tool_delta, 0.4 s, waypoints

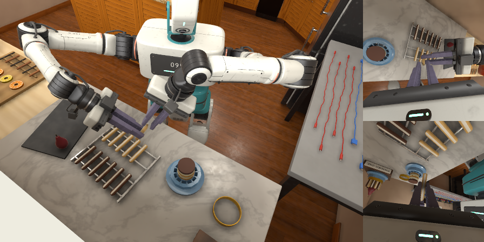R -109 574 416, 76 64 -12, 13 3 99, 14. L -74 519 412, -47 88 7, -87 -47 14, 17. Base. Camera 1618, 4 77 63, 100 -5 0

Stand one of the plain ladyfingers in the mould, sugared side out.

R500500500500499504496 L500500516500500500500 B500500500
